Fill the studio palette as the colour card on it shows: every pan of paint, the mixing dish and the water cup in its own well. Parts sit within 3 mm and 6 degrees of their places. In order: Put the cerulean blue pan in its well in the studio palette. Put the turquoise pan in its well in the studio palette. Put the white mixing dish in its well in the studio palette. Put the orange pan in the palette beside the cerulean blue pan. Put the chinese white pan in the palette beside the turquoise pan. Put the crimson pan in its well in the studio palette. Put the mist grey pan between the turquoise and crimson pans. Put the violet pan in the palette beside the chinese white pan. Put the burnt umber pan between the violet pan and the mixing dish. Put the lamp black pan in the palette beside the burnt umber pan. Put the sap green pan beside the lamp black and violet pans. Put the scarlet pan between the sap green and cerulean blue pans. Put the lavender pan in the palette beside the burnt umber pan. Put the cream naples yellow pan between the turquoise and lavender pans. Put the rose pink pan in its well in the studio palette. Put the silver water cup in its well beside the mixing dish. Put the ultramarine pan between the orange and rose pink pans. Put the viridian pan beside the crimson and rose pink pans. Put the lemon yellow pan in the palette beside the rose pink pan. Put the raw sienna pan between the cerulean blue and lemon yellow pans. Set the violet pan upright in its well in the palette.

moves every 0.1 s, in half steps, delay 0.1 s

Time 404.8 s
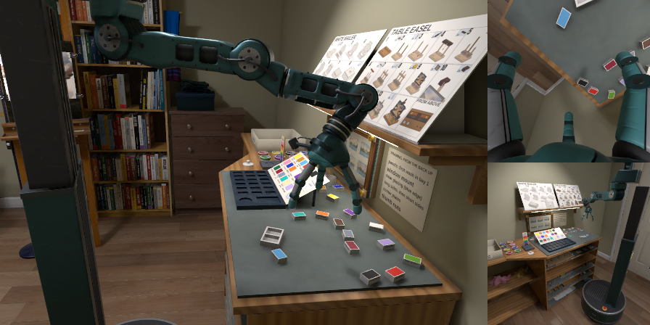C519 R550579416500600500592500538148t500416653i573542653m427542653e505501437

hold
R501504503496508499500t500506500i495497500m505497500
R502512505493518495500t500512500i490494500m510494500
R502524511488532493500t500511500i490494500m510494500
R502532513482548491500t500509500i491495500m509495500
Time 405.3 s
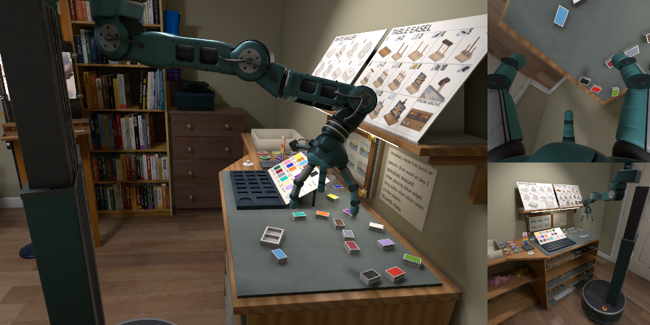C519 R550581417502600496596499530135t500424653i565538653m435538653e505502438

R498536516478558490500t500506500i491495500m509495500
R496534518476562489500t500505500i491495500m509495500
R493532519477564492500t500505500i491495500m509495500
R491530518477564492500t500507500i491495500m509495500
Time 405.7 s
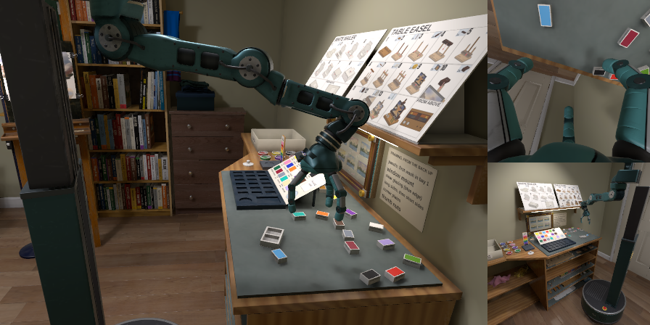C519 R550589420503598478599494487113t500433653i555532653m445532653e505506441

R488530517477564492500t500508500i490495500m510495500
R486528516477564492500t500508500i490494500m510494500
R486524516479560493500t500508500i490494500m510494500
R486520516482554496500t500508500i490494500m510494500
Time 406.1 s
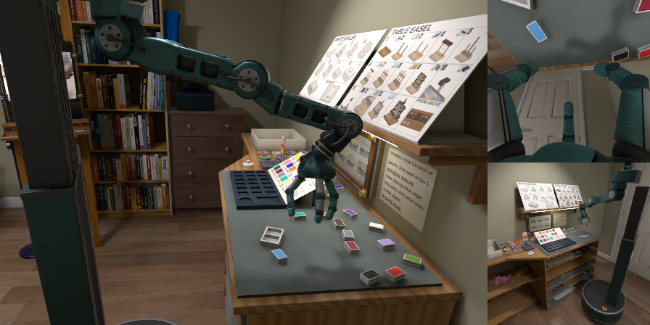C519 R547595423494592462582482445090t500442653i544525653m456525653e504513444

R488518515483550494500t500508500i490494500m510494500e487554508
R484520515483548494500t500508500i489494500m511494500e474576512
R481520517481550493500t500511500i489494500m511494500
R478520520480552491500t500512500i495497500m505497500
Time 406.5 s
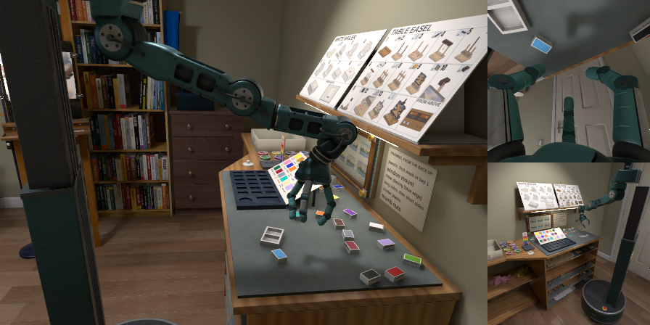C519 R543599427482587455555471422065t500452653i532519653m468519653e501524447

R475520523479556486500t500512500i495497500m505497500
R470522523480556484500t500513500
R469520521483550481500t500507498i488493496m512493496
R469518521485544476500t500502500i499499500m501499500
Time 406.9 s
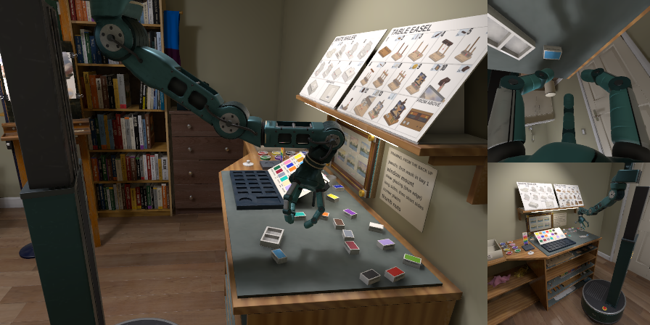C519 R538603432472583452516455412045t500467653i526515653m474515653e493540450

R469518521487540470500t500502500i501501500m499501500
R470518519491536465500
R469518516493532461500
R469520514495528456500
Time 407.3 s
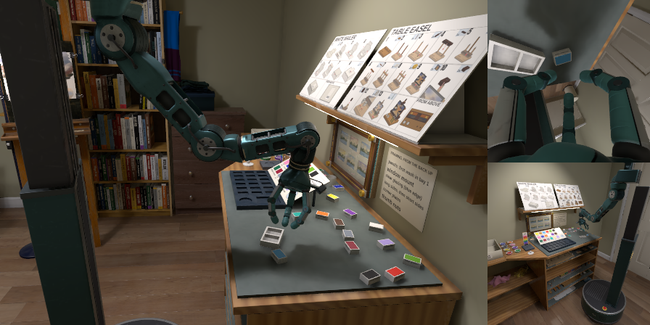C519 R531608436477585453479449417042t500470653i525514652m475514652e478557453

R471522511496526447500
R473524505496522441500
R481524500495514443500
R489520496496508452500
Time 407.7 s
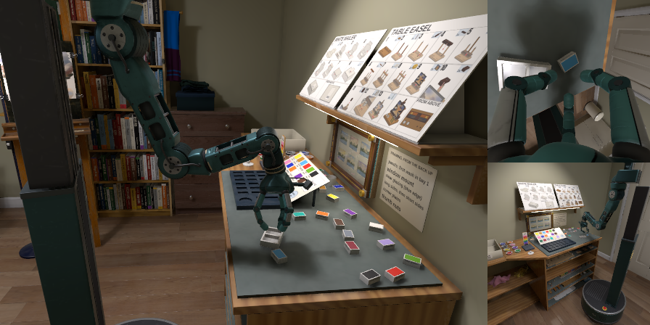C519 R525613438504588453446462425042t500470653i525515652m475515652e454571455

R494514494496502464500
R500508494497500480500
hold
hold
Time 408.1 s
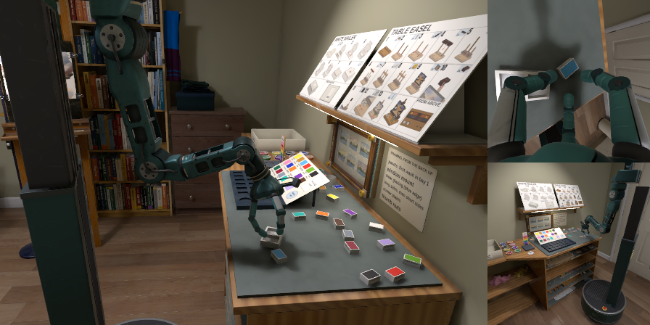C519 R525615437522584450437473427042t500470653i525515652m475515652e437576456

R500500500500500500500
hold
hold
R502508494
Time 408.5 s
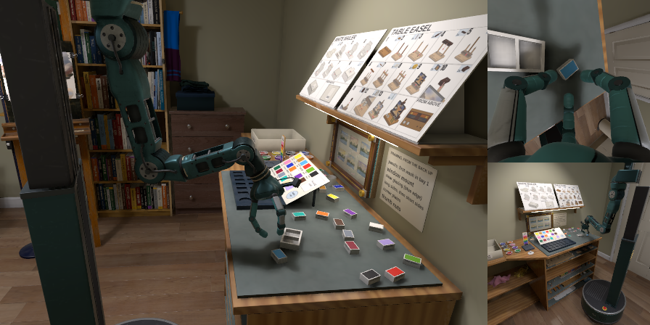C519 R525615437522584450437473427042t500470653i525515652m475515652e437576456

R505518487
R507522481
R507522479500502500500
R507522479
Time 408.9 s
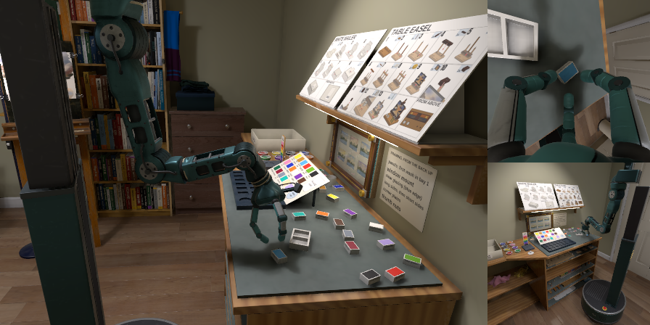C519 R526619434522584450437473427042t500470653i525515652m475515652e437576455

R507522481
R507524481
R509524480
R509518482
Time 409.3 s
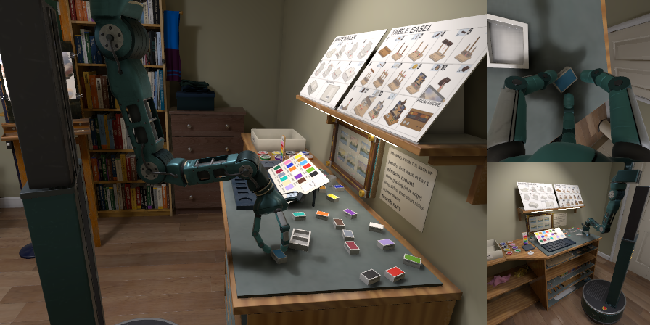C519 R528624429521584450437473428042t500470653i525515652m475515652e439576455

R505514487
R503508492
R501502496
hold
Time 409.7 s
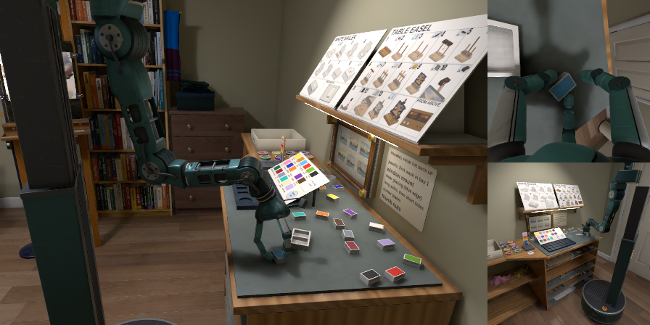C519 R529627427521584450437473427042t500470653i525515652m475515652e440575454

hold
Rt500504500m503498500
Rt500508500m506497500
hold
Rm505497500
Rt500503500m505497500
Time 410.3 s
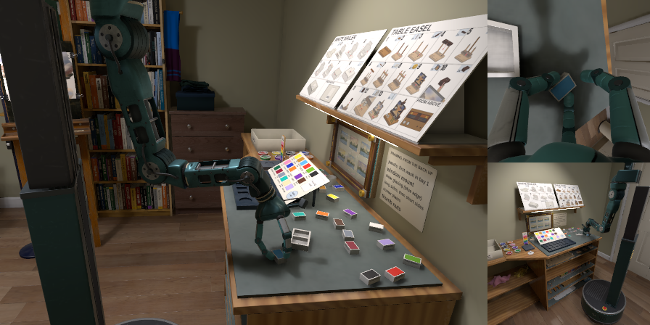C519 R529627427521584450437473427036t500476653i525515652m478513653e440575454

Rt500505499m507496499
Rt500506498m508496498
Rt500508497m509495497
Rt500509496m510494496
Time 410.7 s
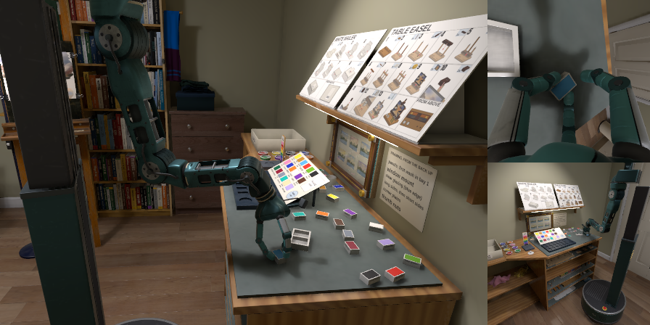C519 R529627427521584450437473427034t500477653i525515652m479512654e440575454

Rt500509495
hold
hold
R500482500
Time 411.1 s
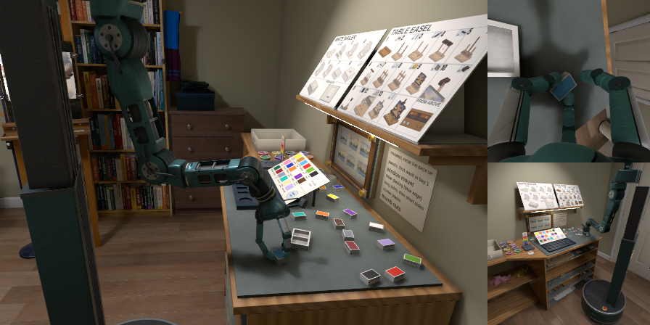C519 R529627427521584450437473427034t500478652i525515652m479512654e440575454

R499462502498500499500
R501454509484490498500
R500454523469480497500
R497448554461466497500
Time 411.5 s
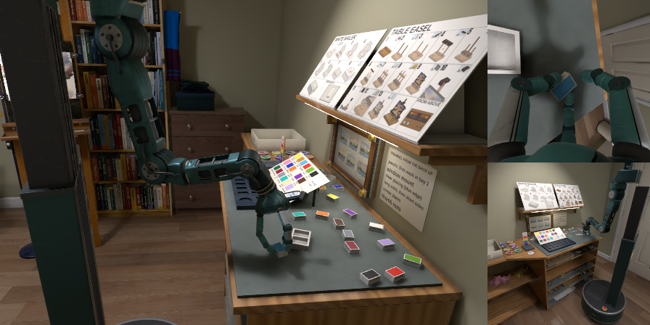C519 R529620427523581447439470427034t500478652i525515652m479512654e440575454

R497444584458456498500
R498448606465454496500
R500458617478456496500
R501470621490456498500
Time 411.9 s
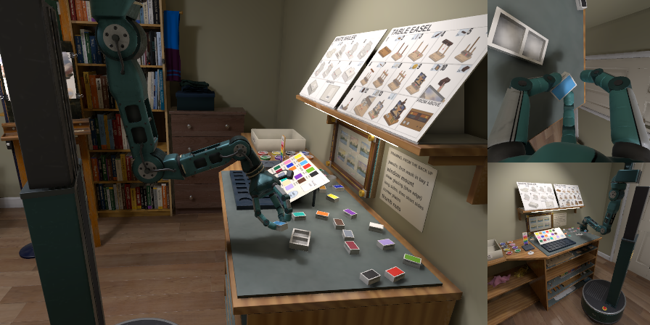C519 R529608444543563436460450423034t500478652i525515652m479512654e433577458

R500478623496458499500
R499482625501460498500
R499486625504460499500
R499490625506460500500
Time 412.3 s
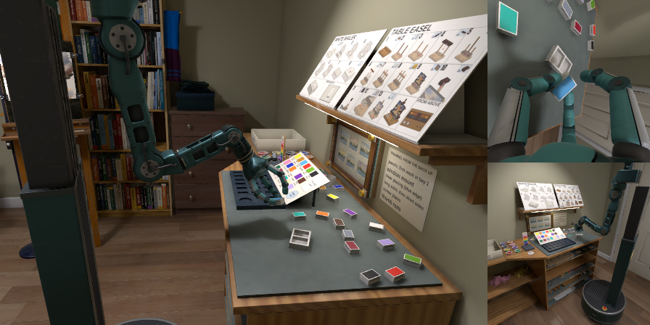C519 R530603471563559449484446417034t500478652i525515652m479512654e432577461

R499494625508462501500
R499494625510464502500
R499498625510464502500
R499500627508464501500
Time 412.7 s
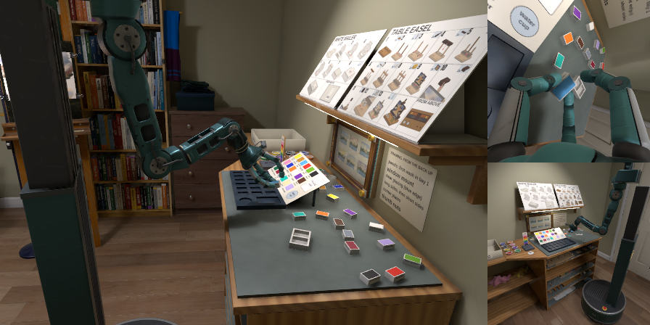C519 R530601499574561472509450414034t500478652i525515652m479512654e436576465

R497504626508466503500
R495506626509468505500
R498510625509470505500
R498518625508472507500
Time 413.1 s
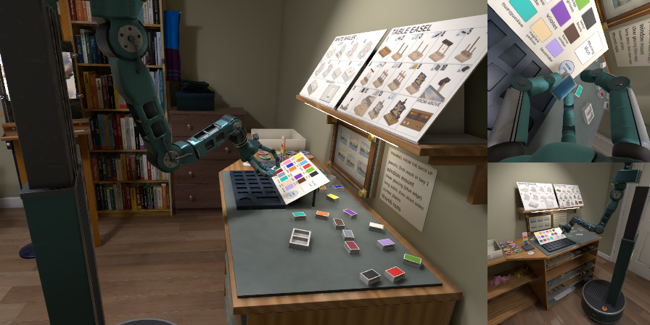C519 R529601527577564495531455416034t500478652i525515652m479512654e442573474

R496524622505476510500
R496532611500486517500
R499540597497494520500
R499544572493502521500
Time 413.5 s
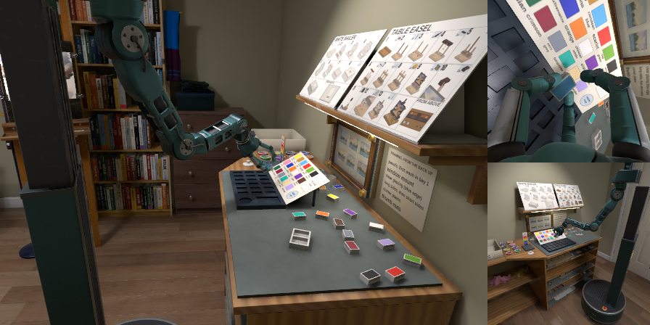C519 R528607554571569509548461421034t500478652i525515652m479512654e450567487

R499540544489508519500
R499528521491508514500
R499516508495506509500
hold
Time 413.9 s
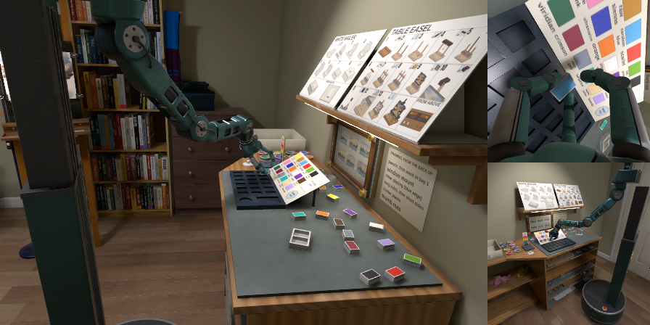C519 R528615565562578501550462422034t500478652i525515652m479512654e458556500

R500502500
hold
hold
R503504497509502503500
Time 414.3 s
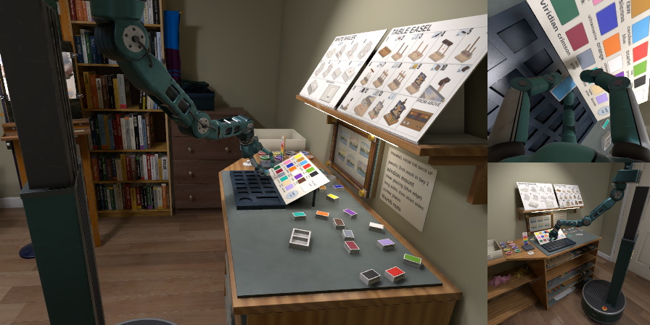C519 R527617566561580499549462422034t500478652i525515652m479512654e459554502

R504510495518504504500
R501516496514504503500
R499520497
R500518500
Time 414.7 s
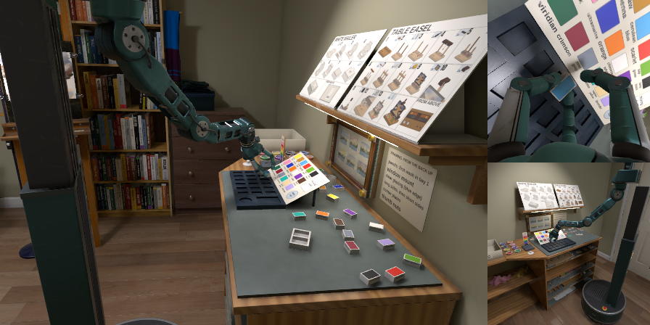C519 R528619565559581505548470418034t500478652i525515652m479512654e459556499

R502516501
R500512500
R500506500
R498504499497498501500
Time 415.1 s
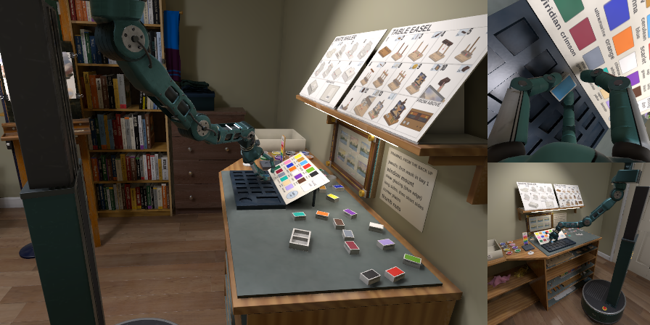C519 R528622565559581505548470418034t500478652i525515652m479512654e460556499

R498502499494498504500
R502504501491500507500
R505502504488502509500
R503500503492500505500
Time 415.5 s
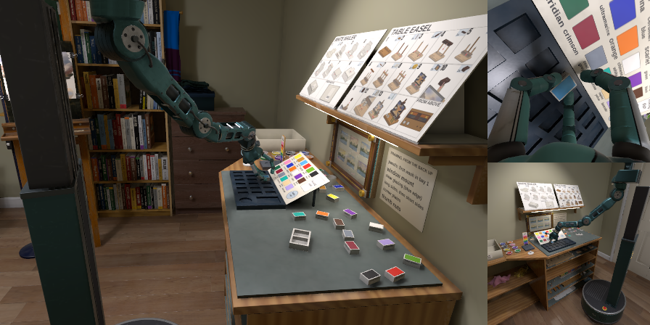C519 R528623565557582502550468419034t500478652i525515652m479512654e462553502

R500498500497500503500
hold
Rt500500502m503498498
R500500500t500495501m500500498
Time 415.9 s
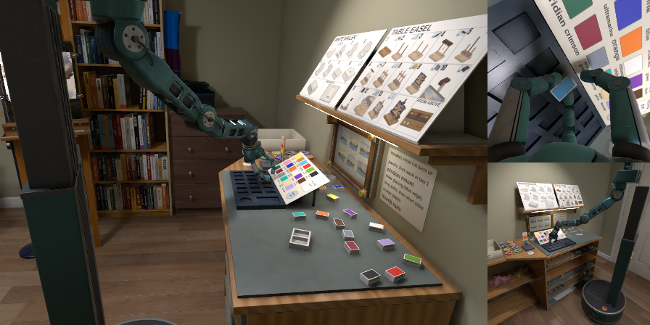C519 R528623565554584499550466420033t500479652i525515652m479512654e464549505

Rt500492500m498501498
Rt500494498m498501499
Rt500494498m497502501
Rt500496498m499501501
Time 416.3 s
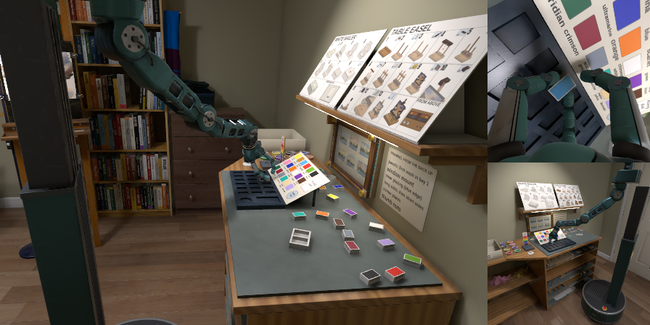C519 R528623565554584499550467420038t500474651i525515652m478513652e464549505

Rt500499499m500500501
Rt500504501
Rt500504503m501499501
hold
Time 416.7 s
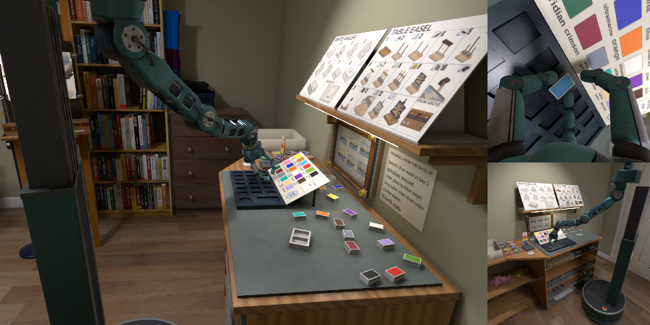C519 R528623565554584499550467420040t500472650i525515652m477514654e464549505

Rt500501502
hold
hold
hold
R500490500t500498500i497498500m500500498
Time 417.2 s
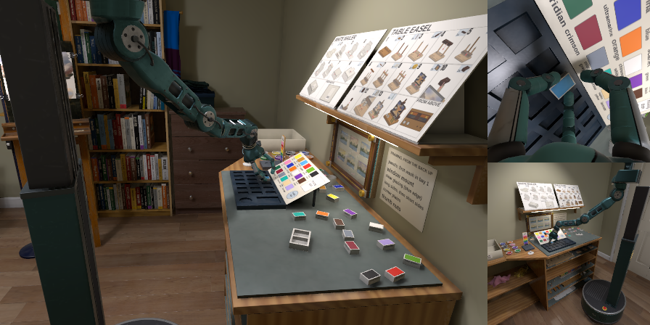C519 R528623565554584499550467420037t500476652i525515652m477513654e464549505

R500480500t500493500i501500500m497502498
R501474498503496499500t500494500
R502472490505492498500t500496500
R504468478506488496500
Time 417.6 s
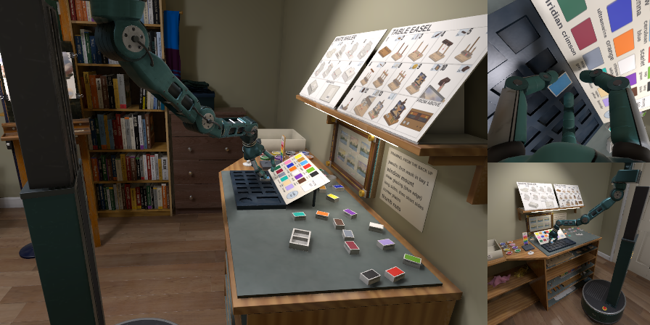C519 R528620565554584500551467421041t500471652i525515652m475514653e463551503

R505464462506486496500
R507460434505486498500
R512462409500490500500
R514470390495498502500
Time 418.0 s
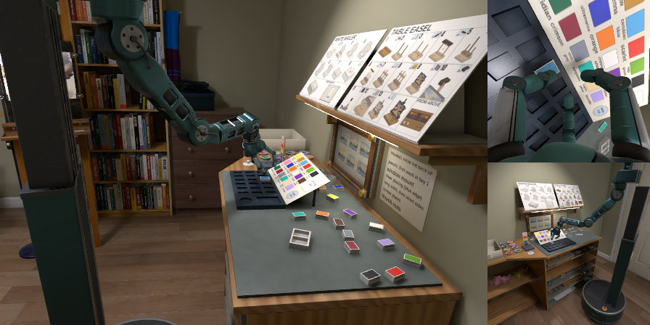C519 R529612557556582509558469424044t500470652i526515652m474515653e459560493

R517480383490504503500
R517488381487508506500
R517494381485510507500
R519500382487512508500
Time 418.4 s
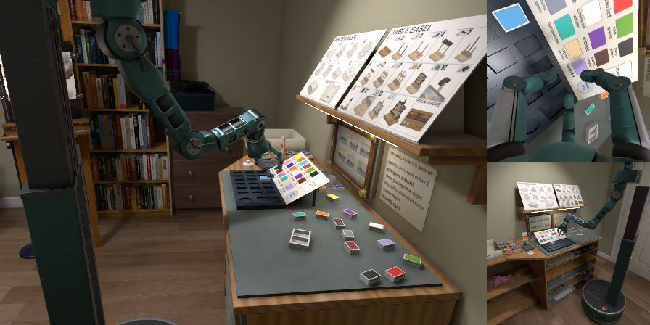C519 R532607532554584504558467426044t500470652i526515652m474515653e458566481

R520506380488512509500
R524510381491512507500
R529516383495510507500
R534528393505502508500
